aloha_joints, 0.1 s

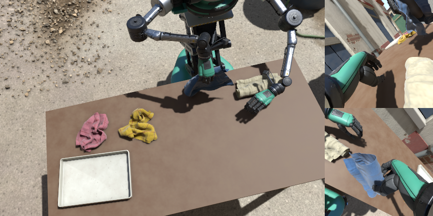R joints 103 55 -87 117 75 -84 61, 476 -152 984, -23 -1 -97, 97 2 -23, 34, tips 15 21 125, 21 72 126, 4 70 126, -12 58 120, -28 62 109. L joints 76 31 -89 55 -5 41 73, 648 38 850, 24 -62 -75, -28 69 -66, 24, tips 15 -27 124, 21 -67 125, 4 -66 126, -13 -67 122, -27 -69 109. Torso joints 227. Base. Camera 1146 -445 2154, -42 3 -91, 21 97 -7
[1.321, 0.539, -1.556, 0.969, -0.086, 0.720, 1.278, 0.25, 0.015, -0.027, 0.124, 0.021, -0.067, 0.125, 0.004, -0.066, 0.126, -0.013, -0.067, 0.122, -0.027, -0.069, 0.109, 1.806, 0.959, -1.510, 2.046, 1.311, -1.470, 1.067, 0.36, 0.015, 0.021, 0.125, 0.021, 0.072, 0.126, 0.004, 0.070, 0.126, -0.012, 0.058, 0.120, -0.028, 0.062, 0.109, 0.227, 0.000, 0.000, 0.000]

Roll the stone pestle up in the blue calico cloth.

[1.321, 0.540, -1.556, 0.969, -0.086, 0.719, 1.278, 0.25, 0.015, -0.027, 0.124, 0.021, -0.067, 0.125, 0.004, -0.066, 0.126, -0.013, -0.066, 0.122, -0.027, -0.069, 0.110, 1.795, 0.980, -1.515, 2.090, 1.274, -1.455, 1.094, 0.20, 0.018, 0.053, 0.114, 0.020, 0.052, 0.120, 0.004, 0.058, 0.122, -0.012, 0.058, 0.120, -0.028, 0.062, 0.109, 0.228, 0.000, 0.000, 0.000]
